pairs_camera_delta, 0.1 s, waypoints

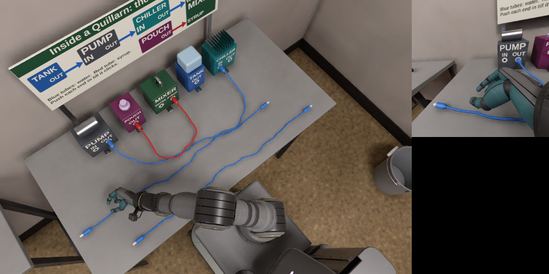R -326 239 1045, -70 60 39, -53 -80 28, 9, tips 13 24 104, 13 55 105, 5 37 62. Base. Camera 1139, 2 -35 -94

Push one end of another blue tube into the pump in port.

position x=+0 y=+8 z=-1 rotation rx=+0.2 ry=-0.2 rz=-4.2 thumb thumb_x=+0 thumb_y=-1 thumb_z=+0 index index_x=+0 index_y=+0 index_z=+0 middle middle_x=+1 middle_y=+0 middle_z=+1 | base forward=+0 left=-1 turn_left=+0.0
